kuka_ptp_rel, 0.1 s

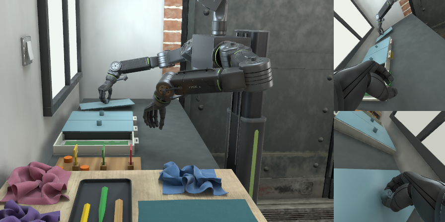R joints 33 71 -39 63 112 -59 -65, 491 -528 38, 0 0 -100, 79 61 0, 13, tips 13 27 104, 20 54 105, 5 51 105, -9 36 47, -18 35 43. L joints 74 82 -88 124 107 -50 -38, 376 232 112, -8 -3 -100, -32 95 0, 18, tips 13 -24 104, 17 -55 105, 4 -55 105, -11 -55 102, -23 -56 92. Torso joints 703. Base. Camera 699 1491 501, -26 -93 -25, -96 26 3

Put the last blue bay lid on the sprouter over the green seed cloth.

R: PTP_REL {A1 0.05, A2 -0.25, A3 0.12, A4 -0.81, A5 0.26, A6 -0.33, A7 -0.68}
R: GRIP(0.0)
L: PTP_REL {A1 0.15, A2 -0.21, A3 0.02, A4 0.39, A5 -0.58, A6 -0.04, A7 0.87}
L: GRIP(18.2)
SET_base({forward 1.5, left 8.8, turn_left -0.04})
